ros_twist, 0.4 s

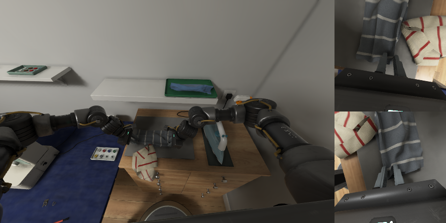R 479 -54 896, 19 38 -90, 98 -15 14, 19. L 511 156 897, 6 -42 -91, -98 15 -14, 19. Base. Head -5 45. Camera 131 -7 1525, 70 -6 -71, -9 -100 0

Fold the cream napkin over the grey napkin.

right_twist: {linear: {x: -0.007, y: -0.027, z: 0.067}, angular: {x: 0.02, y: 0.12, z: -0.13}}
right_gripper: {position: 0.022}
left_twist: {linear: {x: 0.005, y: 0.036, z: 0.071}, angular: {x: -0.07, y: 0.13, z: 0.02}}
left_gripper: {position: 0.019}
cmd_vel: {linear: {x: 0.000, y: 0.000}, angular: {z: 0.000}}
head: {pan: 0.00, tilt: 0.00}
